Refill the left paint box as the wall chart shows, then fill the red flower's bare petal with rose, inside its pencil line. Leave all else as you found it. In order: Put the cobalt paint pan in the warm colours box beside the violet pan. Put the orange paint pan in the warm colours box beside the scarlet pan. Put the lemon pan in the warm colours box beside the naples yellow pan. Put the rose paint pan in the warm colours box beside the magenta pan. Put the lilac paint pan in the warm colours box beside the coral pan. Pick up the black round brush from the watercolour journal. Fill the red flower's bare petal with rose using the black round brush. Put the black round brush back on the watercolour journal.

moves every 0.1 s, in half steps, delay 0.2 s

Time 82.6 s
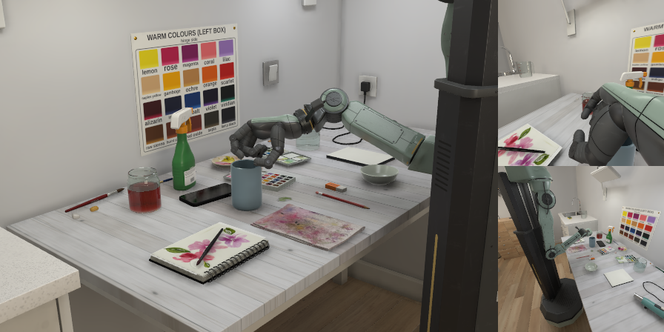C518 R496604567455572447412473539014t522533629i523579631m508553589r487549579e624599555

R477512410513492490500
R478518416515494487500
R476522420516496484500
R476528420520496482500
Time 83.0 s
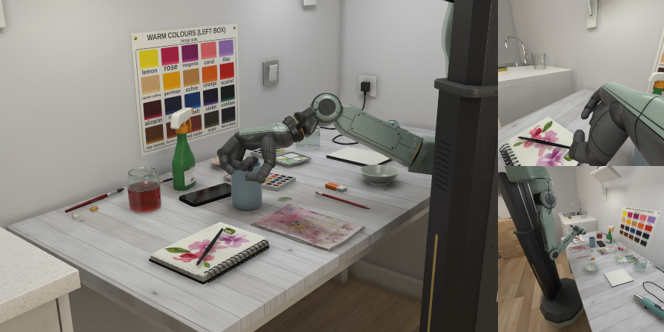C518 R492607547463579452408477533014t522533629i523579631m508553589r487549579e622600560

R474536421525496479500
R473544423528496477500
R471552432530496476500
R472556442530496476500
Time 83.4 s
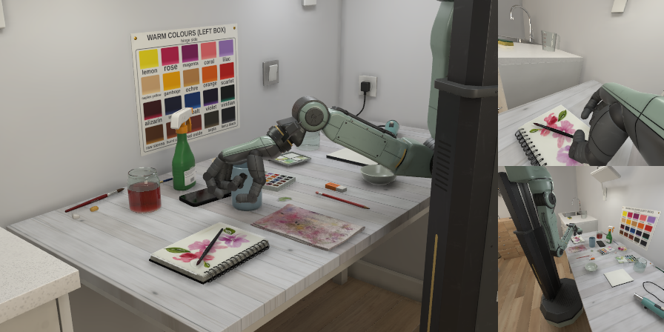C518 R487616530478592467405487527014t522533629i523579631m508553589r487549579e608600561

R477550463526498481500
R481542483518498487500
R490524494508498493500
R497508499
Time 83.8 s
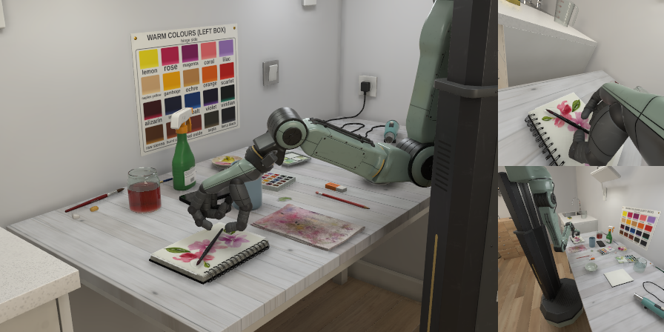C518 R482627522492599485403496524014t522533629i523579631m508553589r487549579e594599556

hold
hold
R491508508t500501500i500499500
R483516514t500502499i500498499
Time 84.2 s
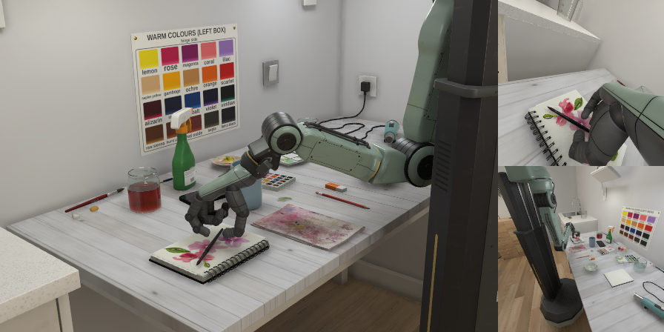C518 R481628522493599486403497523014t522533629i523579631m508553589r487549579e593599555

R481524515t500503499i500497499m500500497r500500497
R486530512t500499500i500499500m500500501r500499500
R492528507t500501500i500498500m500500499r500500499
R497520504t500500501i500500501m499500502r500500502
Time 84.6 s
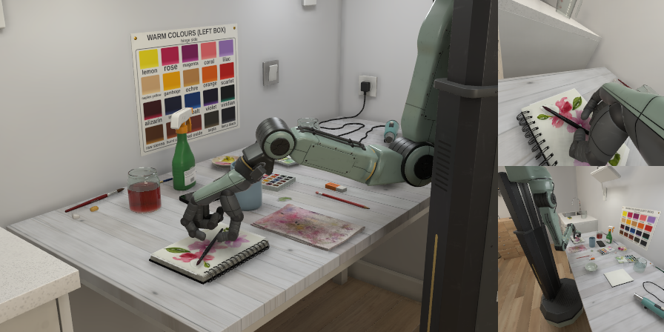C518 R478634525494599485403497523011t522535628i523577630m508553588r487549578e592599556

R501510502t500501500i500499500r500500501
Ri500501500m500500501
hold
R500502500
Rt500501501i500498500
